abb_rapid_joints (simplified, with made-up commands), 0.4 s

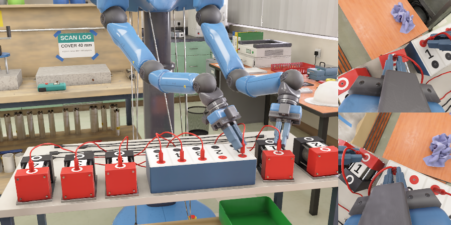R joints -26 52 46 7 -58 -10, 762 145 965, 54 38 -75, 57 -82 0, 13. L joints 15 41 66 30 -80 -48, 760 280 964, 53 -37 -76, -58 -82 0, 13. Torso joints 657. Base. Camera 1793 -228 1399, -95 14 -29, 15 99 -1
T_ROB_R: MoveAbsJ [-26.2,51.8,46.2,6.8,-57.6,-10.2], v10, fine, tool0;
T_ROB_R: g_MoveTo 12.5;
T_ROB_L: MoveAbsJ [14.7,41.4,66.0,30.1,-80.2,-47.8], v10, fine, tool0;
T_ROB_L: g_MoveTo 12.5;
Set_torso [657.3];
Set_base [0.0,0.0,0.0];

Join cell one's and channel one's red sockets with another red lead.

T_ROB_R: MoveAbsJ [-26.3,53.1,42.0,6.8,-55.8,-10.5], v50, fine, tool0;
T_ROB_R: g_MoveTo 0.0;
T_ROB_L: MoveAbsJ [14.6,41.5,63.8,29.7,-78.9,-48.5], v30, fine, tool0;
T_ROB_L: g_MoveTo 0.3;
Set_base [-0.1,0.0,0.0];
